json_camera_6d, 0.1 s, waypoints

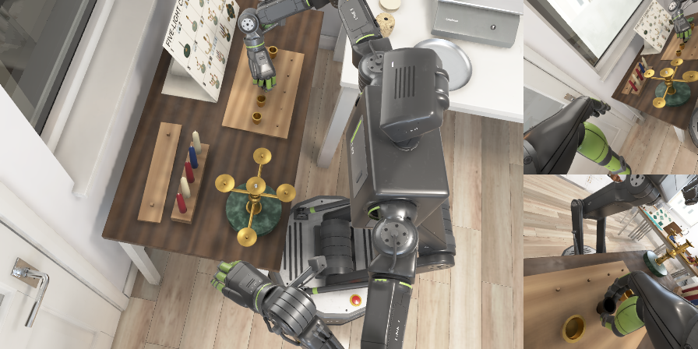R 11 -310 1675, -5 41 91, 43 84 -35, 23, tips 15 27 124, 23 66 125, 6 64 124, -10 40 63, -21 39 57. L -28 234 1043, -5 41 91, 76 61 -23, 96, tips 15 12 123, 21 -106 124, 4 -106 125, -13 -107 122, -28 -104 102. Base. Camera 1448, 5 -41 -91
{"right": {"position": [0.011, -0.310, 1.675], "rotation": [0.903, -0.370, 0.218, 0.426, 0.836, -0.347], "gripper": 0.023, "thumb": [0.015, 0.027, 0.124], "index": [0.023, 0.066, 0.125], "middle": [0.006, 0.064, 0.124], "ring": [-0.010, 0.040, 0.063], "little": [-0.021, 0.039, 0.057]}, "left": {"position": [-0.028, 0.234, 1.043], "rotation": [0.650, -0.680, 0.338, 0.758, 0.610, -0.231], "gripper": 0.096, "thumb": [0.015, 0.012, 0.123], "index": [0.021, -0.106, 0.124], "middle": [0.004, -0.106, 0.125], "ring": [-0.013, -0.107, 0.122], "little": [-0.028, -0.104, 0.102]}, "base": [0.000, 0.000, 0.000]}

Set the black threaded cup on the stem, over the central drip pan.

{"right": {"position": [0.024, -0.302, 1.610], "rotation": [0.903, -0.369, 0.219, 0.426, 0.836, -0.347], "gripper": 0.008, "thumb": [0.016, 0.042, 0.120], "index": [0.023, 0.058, 0.123], "middle": [0.006, 0.058, 0.123], "ring": [-0.010, 0.040, 0.058], "little": [-0.021, 0.040, 0.053]}, "left": {"position": [-0.028, 0.234, 1.043], "rotation": [0.644, -0.682, 0.347, 0.763, 0.604, -0.229], "gripper": 0.096, "thumb": [0.015, 0.012, 0.123], "index": [0.021, -0.106, 0.124], "middle": [0.004, -0.106, 0.125], "ring": [-0.013, -0.107, 0.122], "little": [-0.028, -0.104, 0.102]}, "base": [0.000, 0.000, 0.000]}
